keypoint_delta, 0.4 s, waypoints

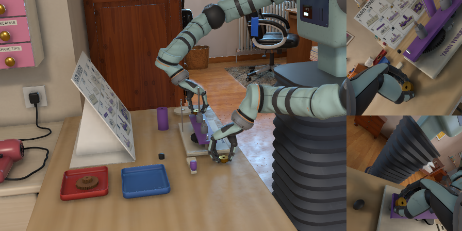R 57 467 1345, 0 100 -1, 89 0 -45, 18, tips 13 22 105, 21 51 105, 5 54 105. L 113 515 1063, 0 100 0, 100 0 -3, 18, tips 13 -21 104, 20 -52 105, 5 -53 105. Base. Camera 529, -2 34 94, 100 6 0

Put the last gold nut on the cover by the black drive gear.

R500500500513500494488500507t502513497i499496499m500492497 L491455515486500504516500493t502481494i498509497m500509497 B500500500
